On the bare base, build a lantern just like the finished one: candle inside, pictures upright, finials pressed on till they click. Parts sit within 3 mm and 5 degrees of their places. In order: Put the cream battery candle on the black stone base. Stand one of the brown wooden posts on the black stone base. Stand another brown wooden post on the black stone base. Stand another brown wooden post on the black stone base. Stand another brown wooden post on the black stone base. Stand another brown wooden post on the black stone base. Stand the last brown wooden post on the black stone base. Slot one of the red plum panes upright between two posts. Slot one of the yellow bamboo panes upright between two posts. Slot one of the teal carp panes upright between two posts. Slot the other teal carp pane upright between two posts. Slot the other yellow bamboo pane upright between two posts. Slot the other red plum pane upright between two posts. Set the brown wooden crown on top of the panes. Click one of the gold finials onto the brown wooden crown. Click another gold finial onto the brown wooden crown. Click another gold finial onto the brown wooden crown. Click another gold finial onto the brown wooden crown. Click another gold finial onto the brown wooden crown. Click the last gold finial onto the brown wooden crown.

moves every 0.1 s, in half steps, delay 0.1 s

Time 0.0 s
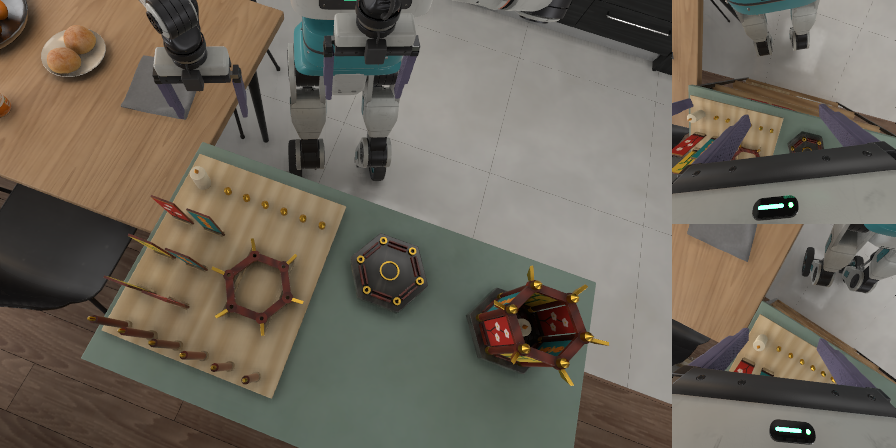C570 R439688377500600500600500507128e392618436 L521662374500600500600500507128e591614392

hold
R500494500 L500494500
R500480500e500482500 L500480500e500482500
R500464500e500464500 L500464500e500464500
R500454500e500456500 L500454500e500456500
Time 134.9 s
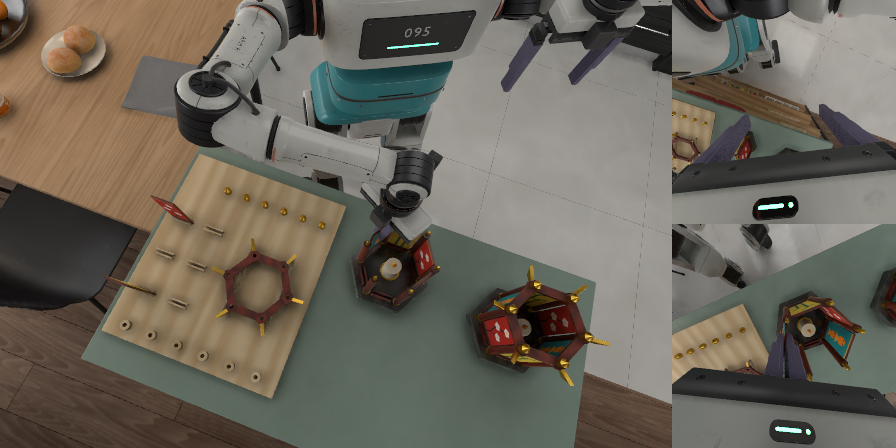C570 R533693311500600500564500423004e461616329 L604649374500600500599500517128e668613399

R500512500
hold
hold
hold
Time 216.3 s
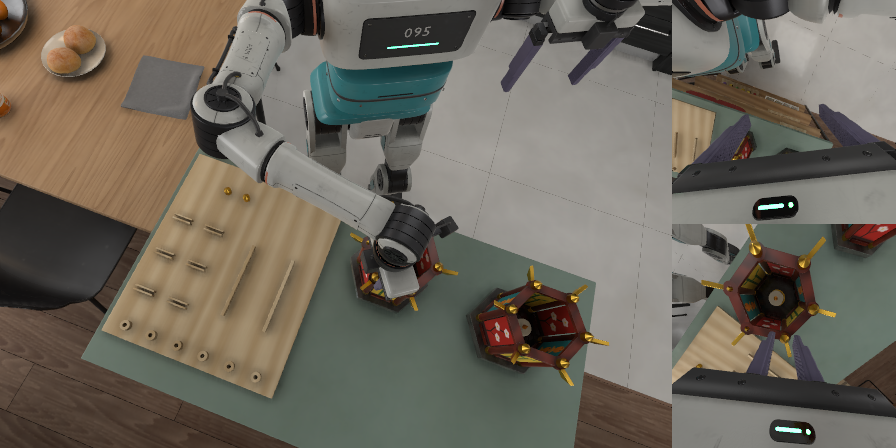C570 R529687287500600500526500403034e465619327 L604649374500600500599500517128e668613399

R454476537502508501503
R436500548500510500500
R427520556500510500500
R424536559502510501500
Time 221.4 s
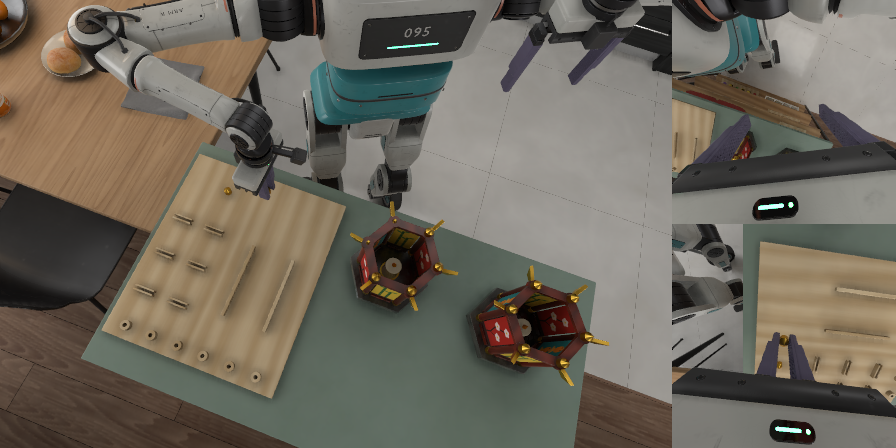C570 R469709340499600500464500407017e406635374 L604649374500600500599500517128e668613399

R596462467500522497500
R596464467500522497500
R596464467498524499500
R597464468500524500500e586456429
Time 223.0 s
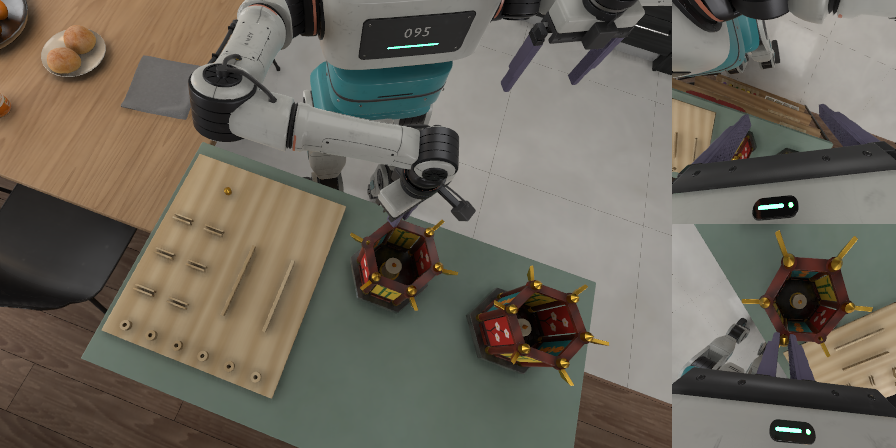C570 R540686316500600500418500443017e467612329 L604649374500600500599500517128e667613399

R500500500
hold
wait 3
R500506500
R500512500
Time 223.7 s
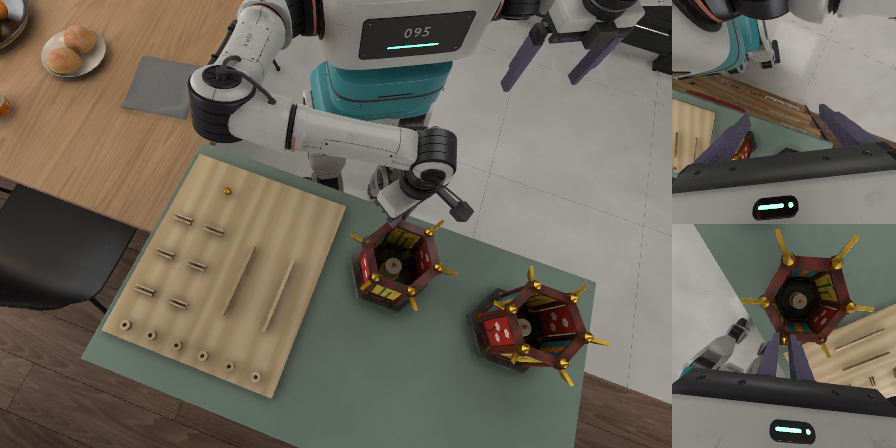C570 R540687316500600500418500442017e466613329 L604649374500600500599500517128e668613399

R500514500
R502514501
R502518501
R499522502
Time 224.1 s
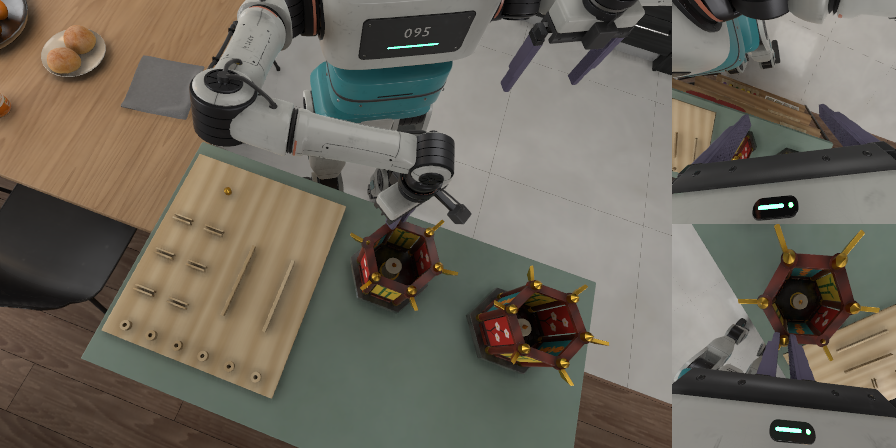C570 R540689316500600500418500443017e466614329 L604649374500600500599500517128e668613399

R499522502
R497528500
R497528500
hold
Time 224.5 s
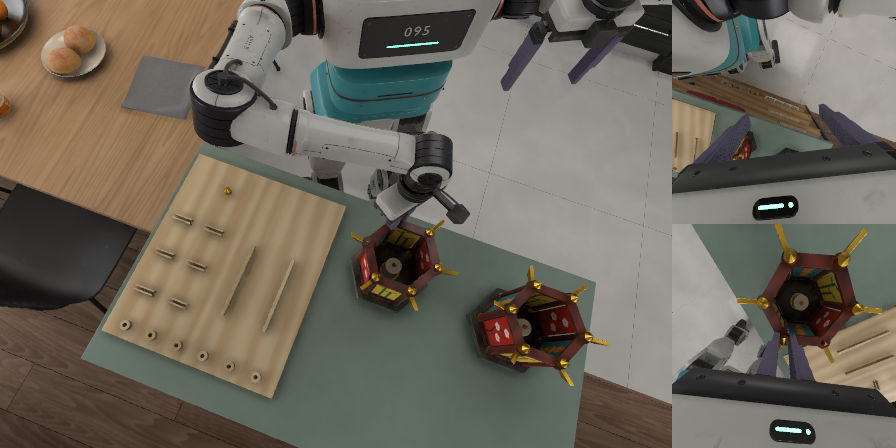C570 R540691316501600500418500443017e466615328 L604649375500600500599500517128e668613399

hold
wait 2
R497518500
R497510500
R497502500
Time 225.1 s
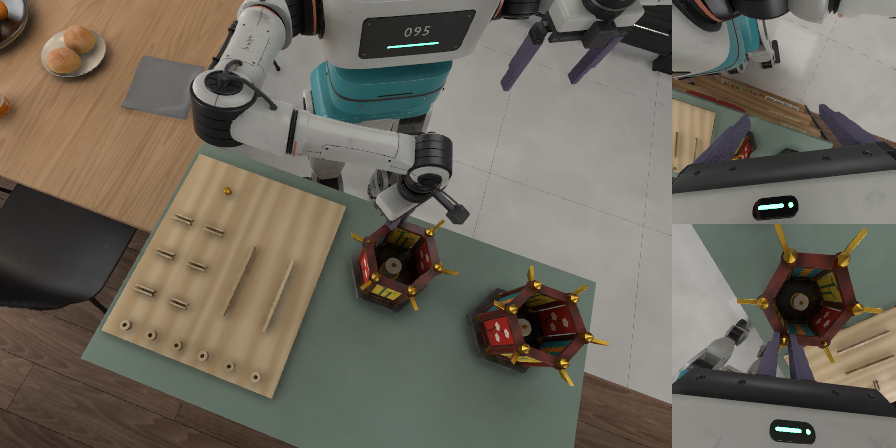C570 R540691316500600500418500443017e466615328 L604649374500600500599500517128e668613399

R497494500
hold
R500494500
hold
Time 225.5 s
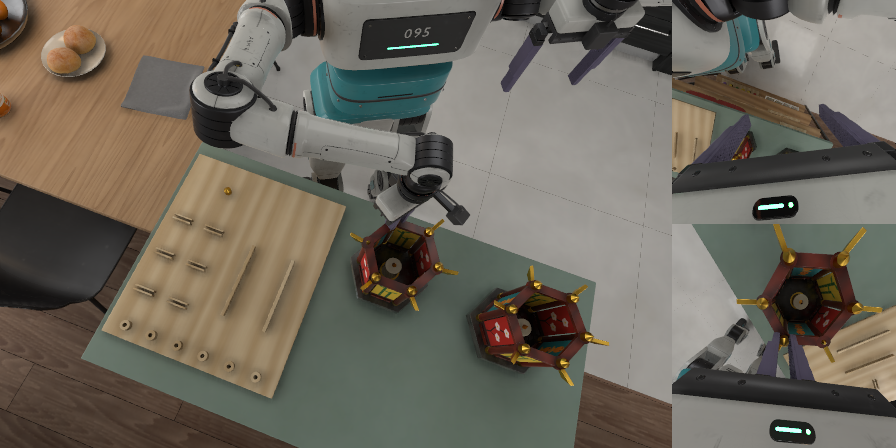C570 R540690316500600501418500443017e466615329 L604649374500600500599500517128e667613399

hold
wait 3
R500502500
R500504500500500500517
hold
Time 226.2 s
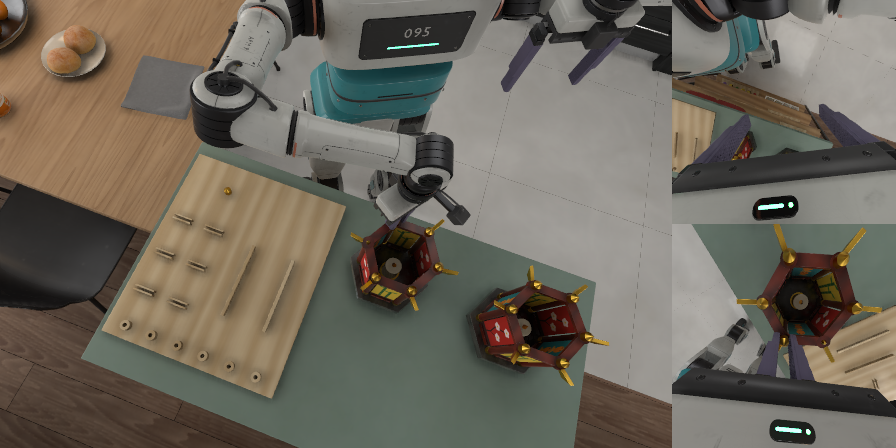C570 R540690316500600501418500443017e466615329 L604649374500600500599500517128e667613399

hold
hold
hold
hold
R500488500
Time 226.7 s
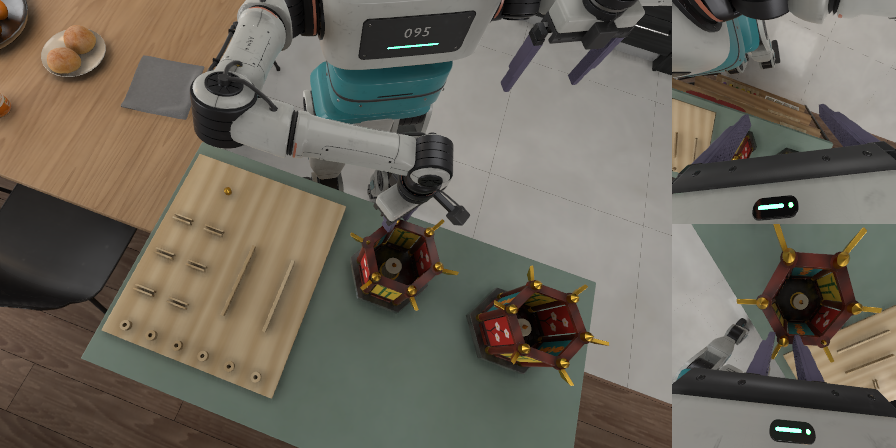C570 R540690316500600501418500443034e466615328 L604649374500600500599500517128e668613399

R499472502500498500500
R493458502498494499500
R486454504500490500500
R467470511500488500500
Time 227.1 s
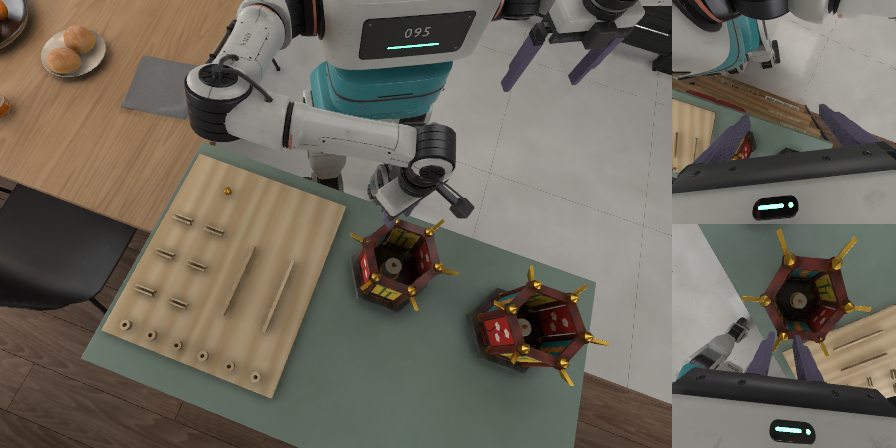C570 R539684317500600500420500440034e465612329 L604649374500600500599500517128e668613399

R449496519500488500503
R428520524500484500500
R413536530502480501500e417516525
R406542532502480501500
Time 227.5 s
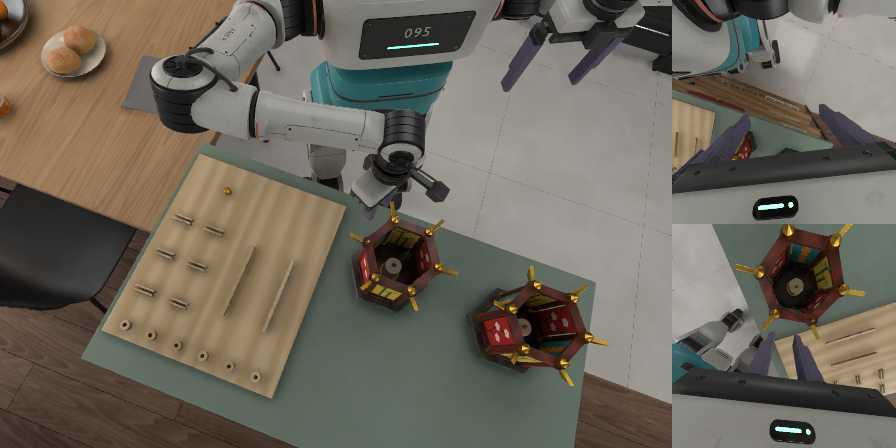C570 R526684321501600500428500431034e454613332 L604649374500600500599500517128e668613399

R406540532500480500500
R404542533502480501500
R404542533502478501500
R406542532500478503500
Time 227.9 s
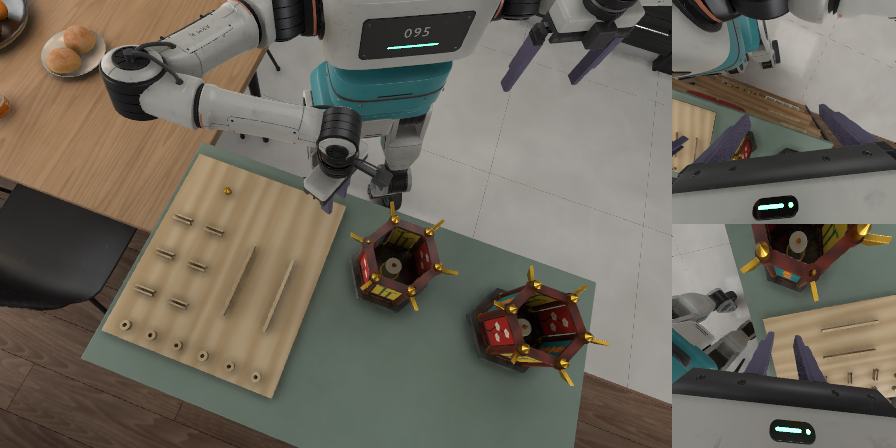C570 R505693328501600500439501420037e433619341 L604649374500600500599500517128e668613399

R406540532500480503503
R404540533502480501500
R404540533500480500500
R404540533500480500500
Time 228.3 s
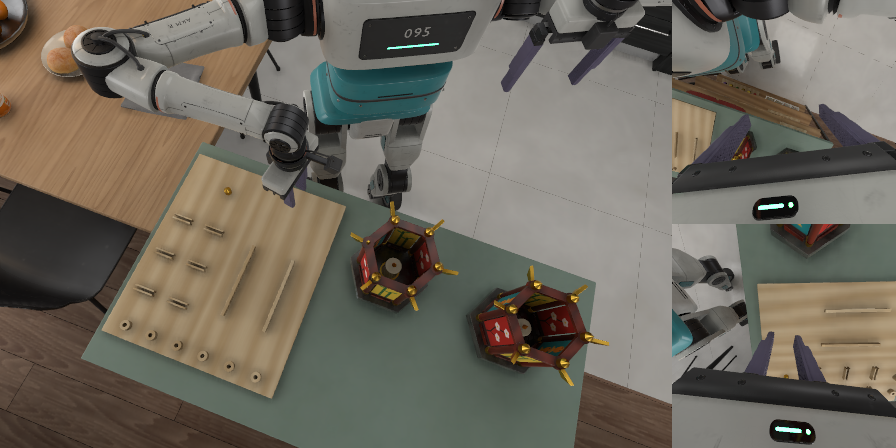C570 R486701334500600500451500413037e415629358 L604649374500600500599500517128e668613399

R407542533500478503500
R406542532500478503500
R404540533502480501500
R404540533502480501500e487534621
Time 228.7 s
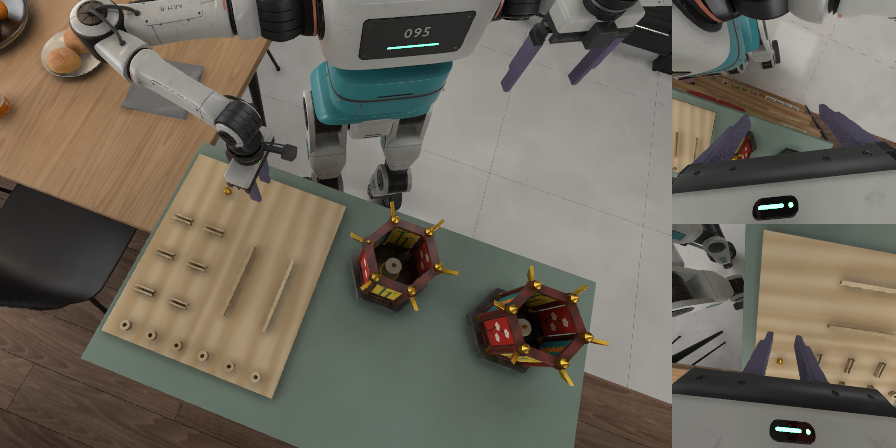C570 R465711341501600500466500406040e403639384 L604649374500600500599500517128e668613399

R407540530499478502500e498532618
R421542526499480502500e506524593
R438544522500484503503
R464536511500490503500
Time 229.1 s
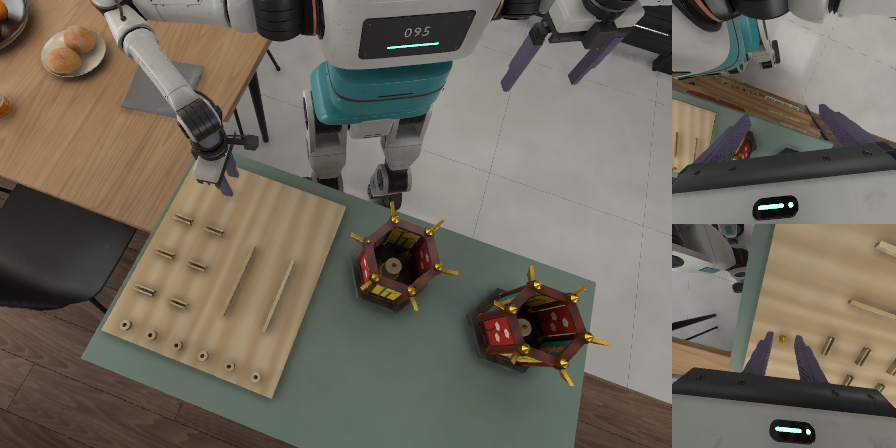C570 R446720348501600500481500402040e402645410 L604649374500600500599500517128e668613399

R488524505
R497512500
R501504498500500500500
hold
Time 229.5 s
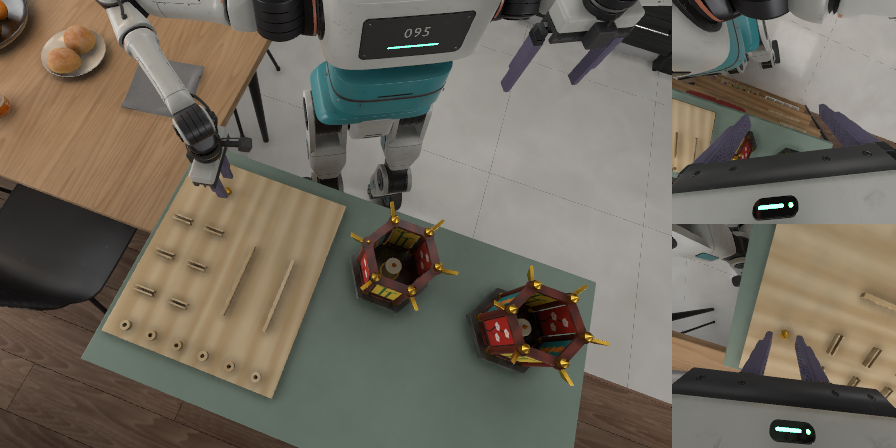C570 R441726350500600500486500401043e402645413 L604649374500600500599500517128e668613399

hold
hold
R500506500
R501516498500498500490
R501528498
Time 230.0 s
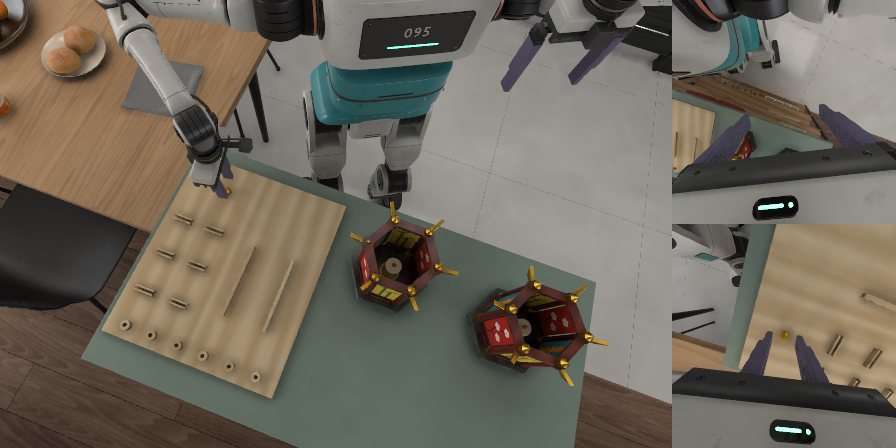C570 R441727350500600500486500401043e402645413 L604649374500600500599500517128e668613399

R501534498500500500487
R500528497
R500518500
R500508500
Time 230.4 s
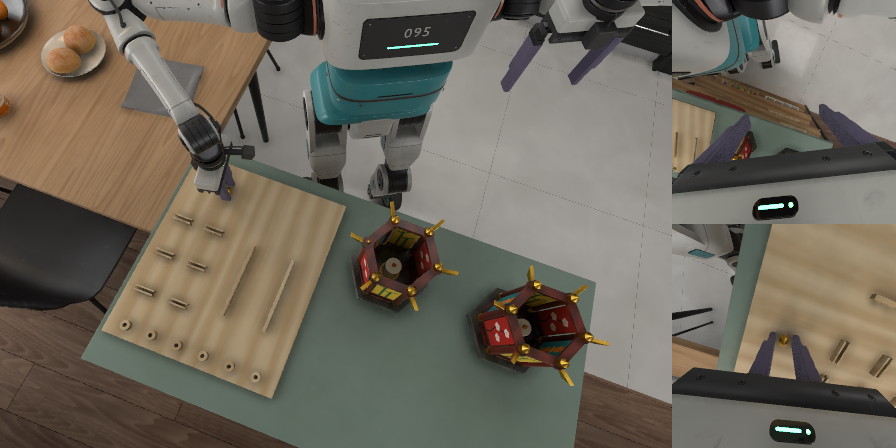C570 R441733349500600500487500401030e402644409 L604649374500600500599500517128e668613399

hold
hold
R500500500500500500470
hold
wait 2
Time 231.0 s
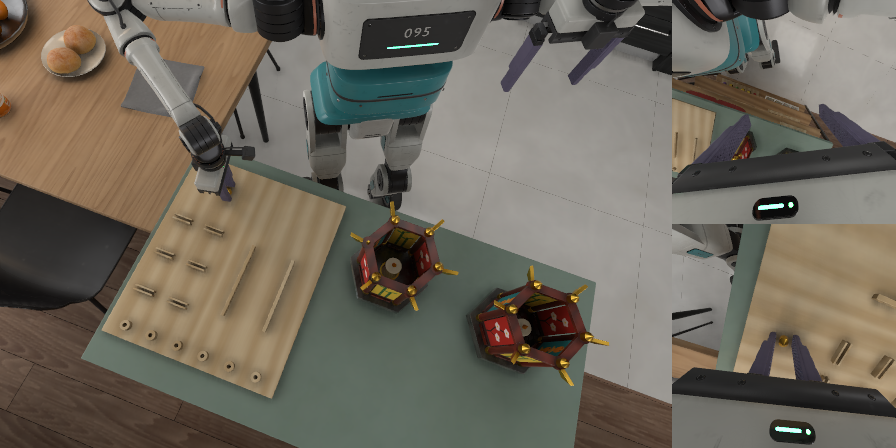C570 R441734349500600500486500401029e402644409 L604649374500600500599500517128e668613399

hold
hold
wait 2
R500488500
R504476498
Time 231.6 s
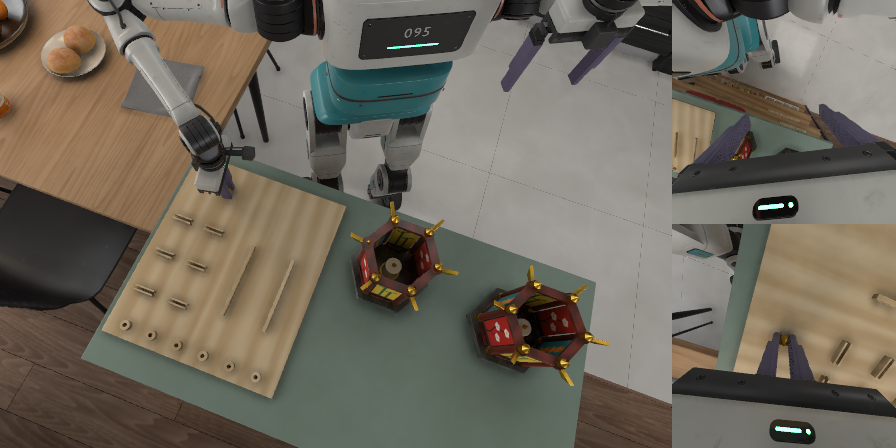C570 R441733349500600500487500401017e402644409 L604649374500600500599500517128e668613399

R519464490
R538454481
R557450468
R573448460
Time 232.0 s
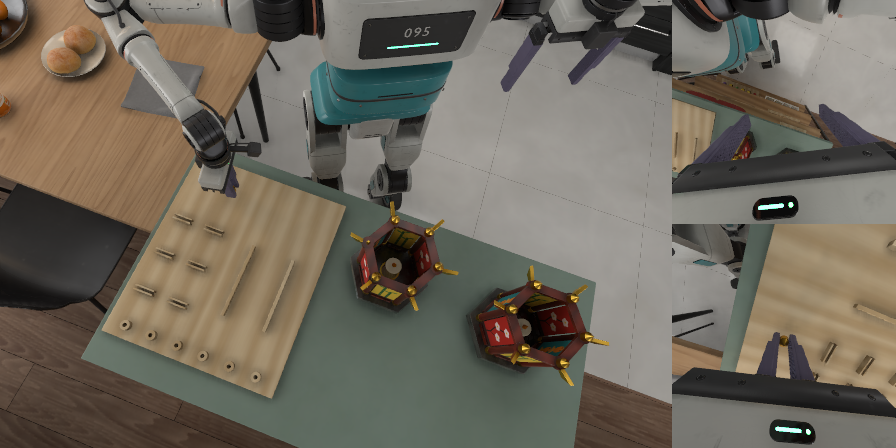C570 R447725346500600500486500401017e401643406 L604649374500600500599500517128e668613399

R578448457
R581448457
R581450457
R581450457e539456395
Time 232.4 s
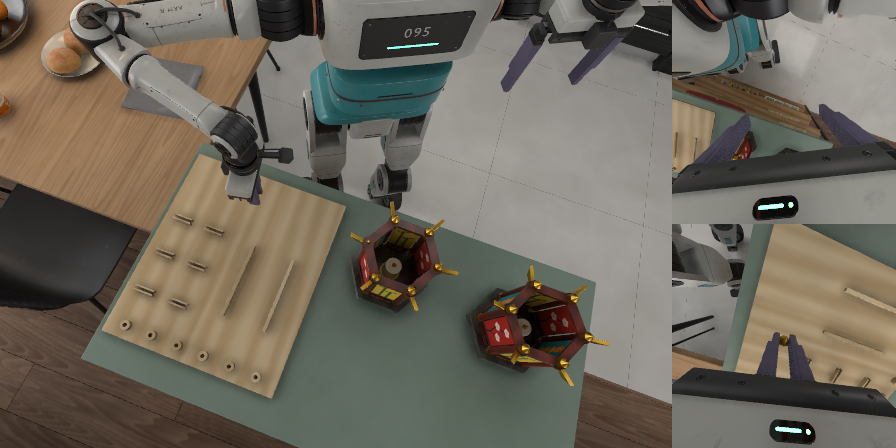C570 R465713337499600500487500401017e403639383 L604649374500600500599500517128e667613399

R581450457
R579448455
R581450457
R581450457
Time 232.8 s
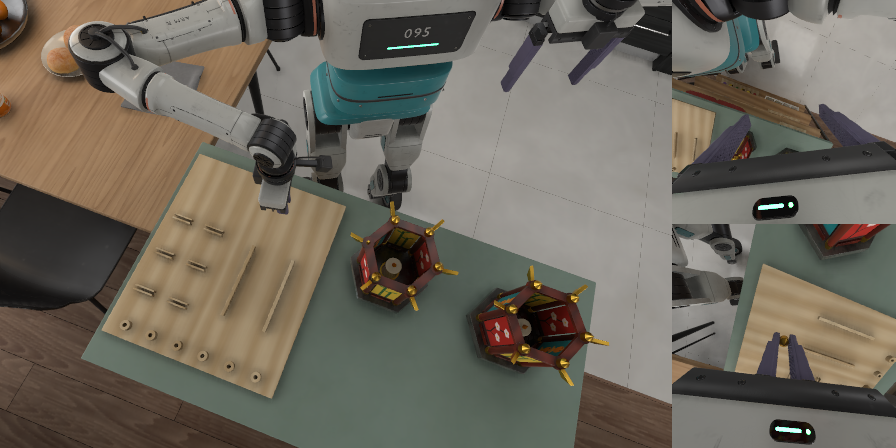C570 R482702327499600500486500401017e413629361 L604649374500600500599500517128e667613399

R581450457
R581450457
R581448457
R581448457e575462454
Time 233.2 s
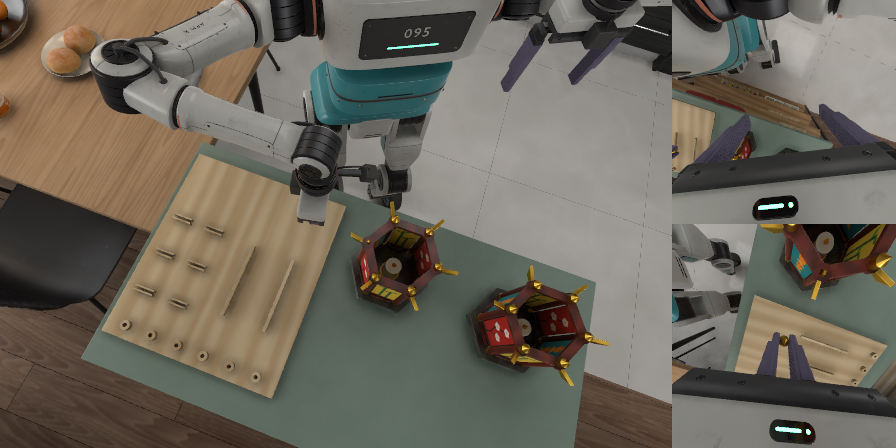C570 R501690318499600501486500401017e429620345 L604649374500600500599500517128e667613399

R581450457e578464460
R578456457e576474465
R568472462e570484471
R557492468e557492478
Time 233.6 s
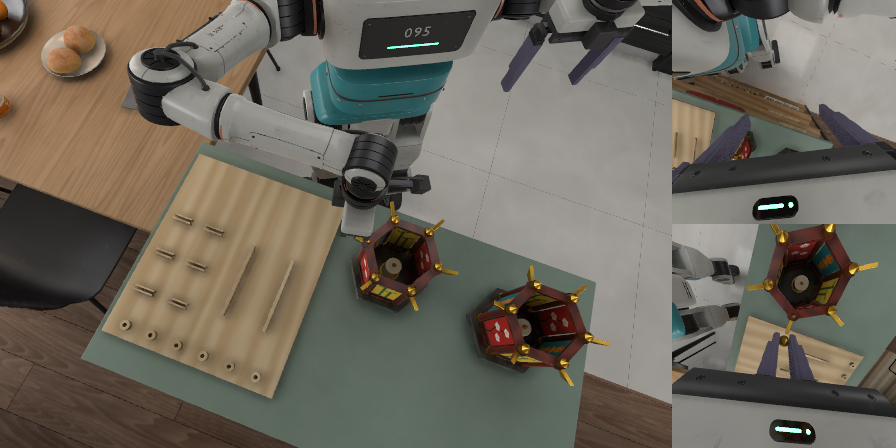C570 R518680308499600501486501401017e446613336 L604649374500600500599500517128e668613399

R540518479
R521536489
R507534495
R501522498
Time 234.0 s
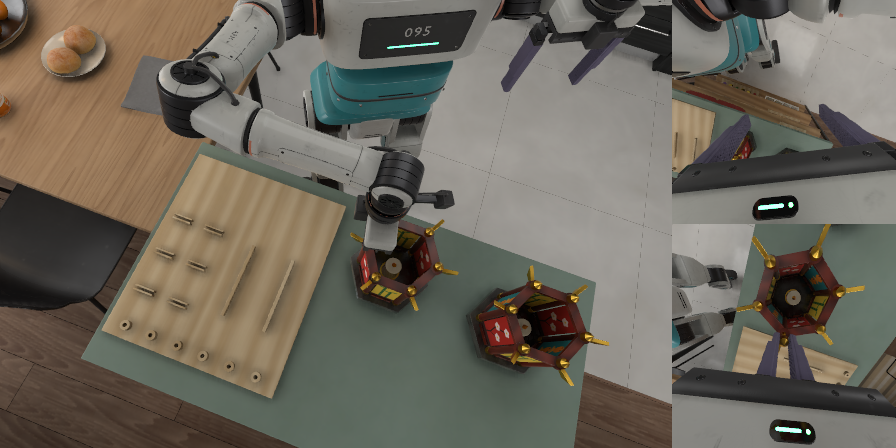C570 R526684304499600500486500401017e456613331 L604649374500600500599500517128e668613399

R500510500
hold
hold
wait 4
R500506500
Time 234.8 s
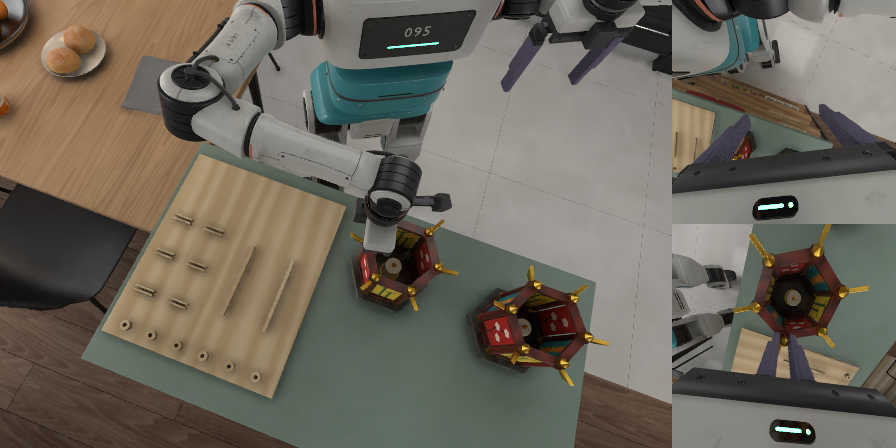C570 R526686304500600500486500401017e456615331 L604649374500600500599500517128e668613399

R502510501
R500512503
R502510501
R500512500
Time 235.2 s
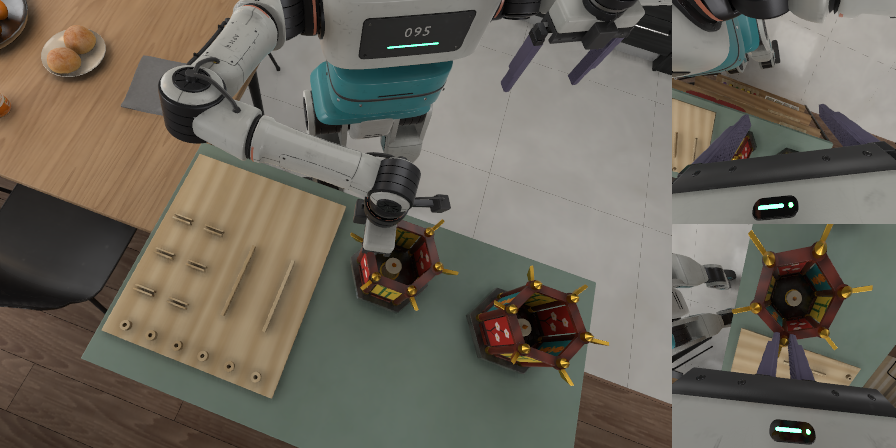C570 R526688305500600500486500401017e456616331 L604649374500600500599500517128e668613399

R500514500
R500516500
R500518500
R499524502
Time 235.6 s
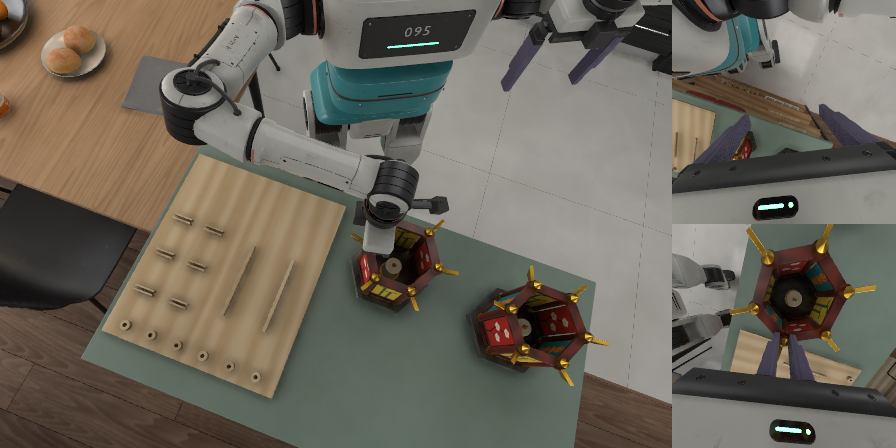C570 R526690304500600500486500401017e456617330 L604649374500600500599500517128e668613399

R497530500
R497528500
hold
hold
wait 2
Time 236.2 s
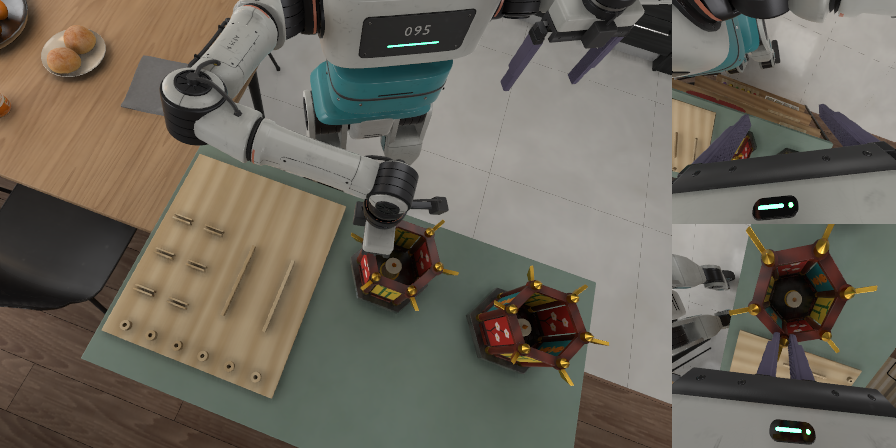C570 R526691304500600499486499401017e456617330 L604649375500600500599500517128e668613399

R497518500
R497510500
R497502500
R497496500
R499494502
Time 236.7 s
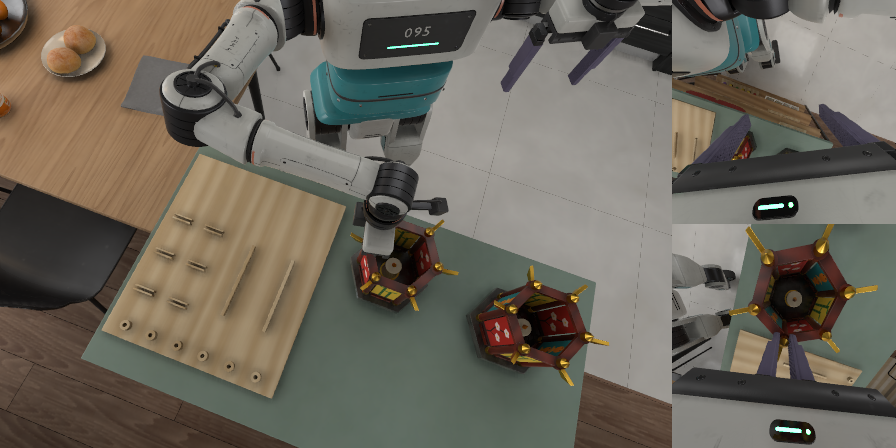C570 R526691304500600500486500401017e456617330 L604649374500600500599500517128e668613399

hold
hold
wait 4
R500500500
R500504500500500500517
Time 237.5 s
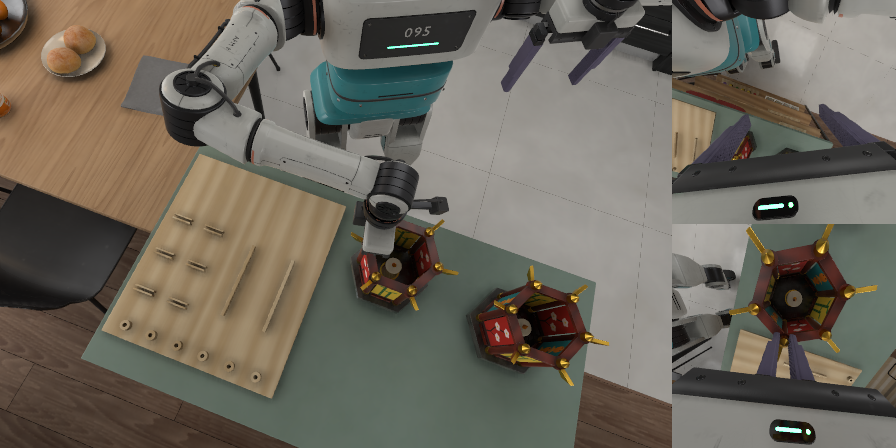C570 R526690305500600500486500401017e456617330 L604649374500600500599500517128e668613399

hold
hold
hold
hold
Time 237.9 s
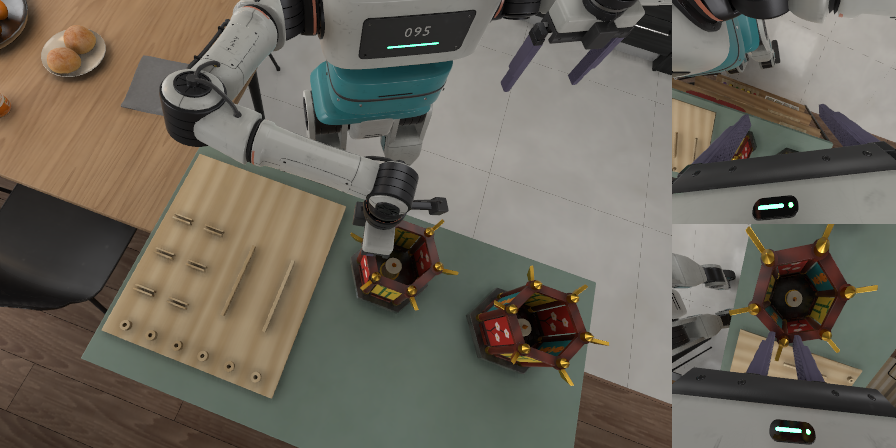C570 R526691305500600500486500401034e456617330 L604649374500600500599500517128e668613399

hold
R500490500500500500503
R499476502500500500510
R497456503
R496440505500500500508
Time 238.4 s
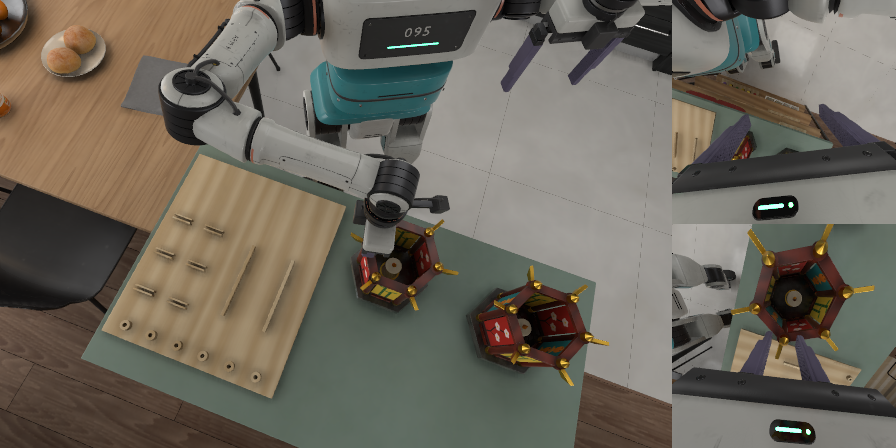C570 R526688305500600500486500401044e455616331 L604649374500600500599500517128e668613399

R487436518e488466516
R475442534502500501509
R464456551
R452470564500500500510
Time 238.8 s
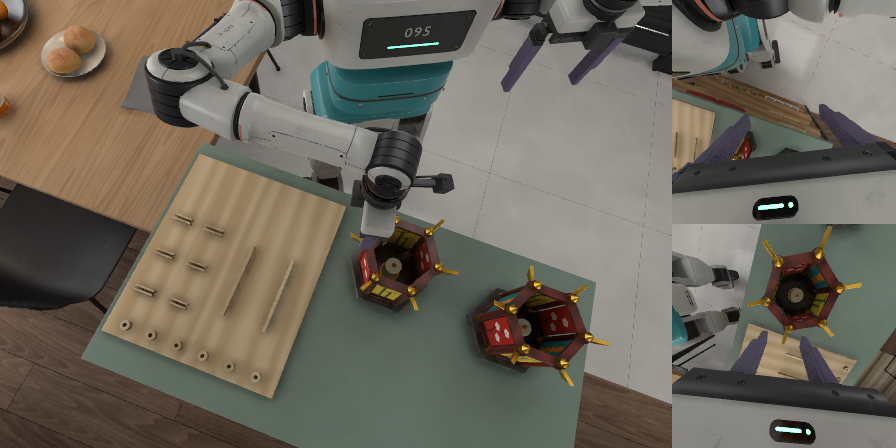C570 R523675309500600500486500401061e452610334 L604649374500600500599500517128e668613399

R447480573
R445486574502500501507
R452490567
R458492557e456498535
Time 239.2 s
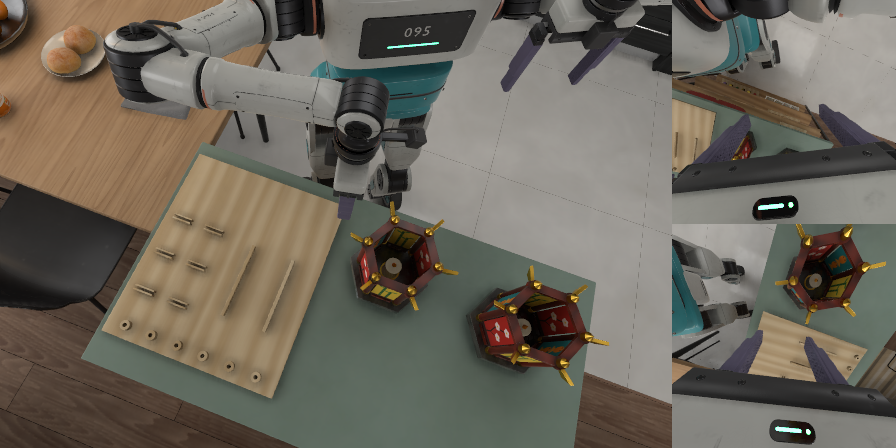C570 R513670322500600499486499401078e439608342 L604649374500600500599500517128e668613399

R471494542
R483496525
R491498511
R497500503503500500503
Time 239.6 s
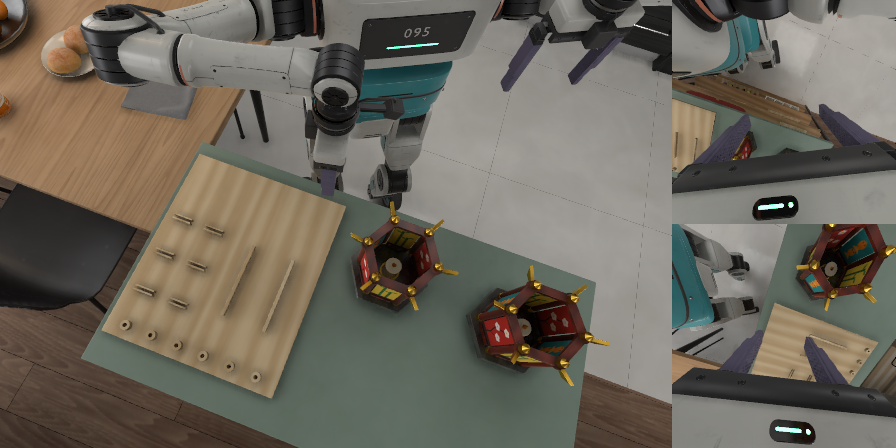C570 R505668333500600499486499401078e431608347 L604649374500600500599500517128e668613399

hold
R500500500500500500500
hold
hold
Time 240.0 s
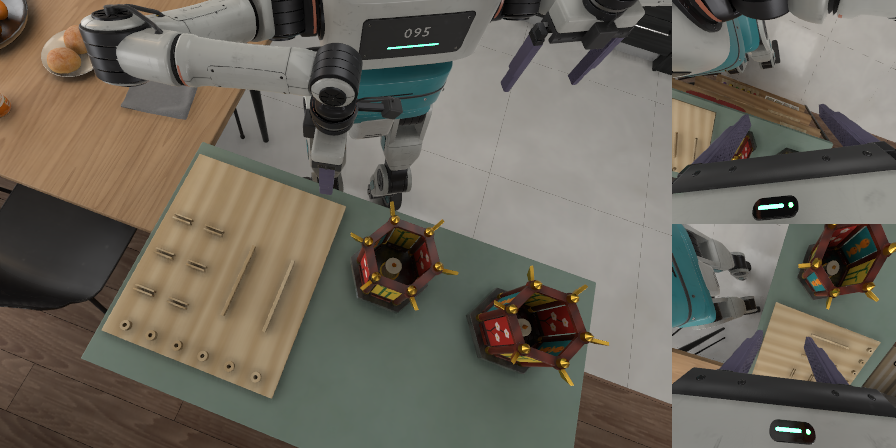C570 R504668334500600500486500401080e431609348 L604649374500600500599500517128e667613399

hold
hold
hold
hold
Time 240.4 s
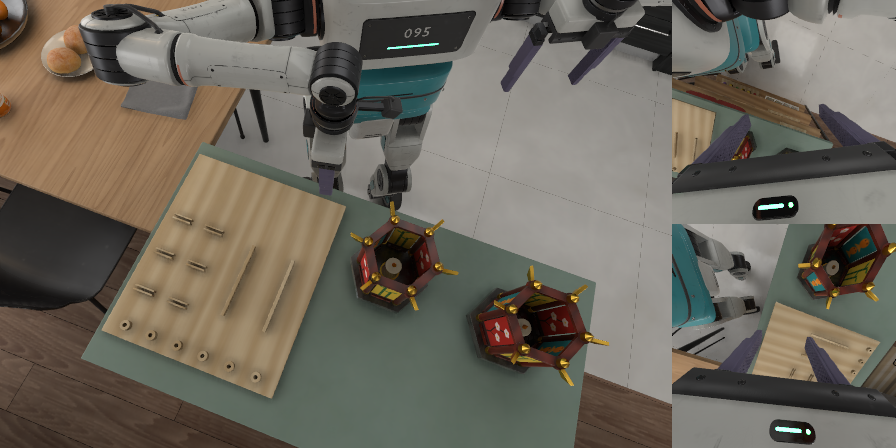C570 R504668334500600500486500401081e431609348 L604649374500600500599500517128e667613399

hold
hold
hold
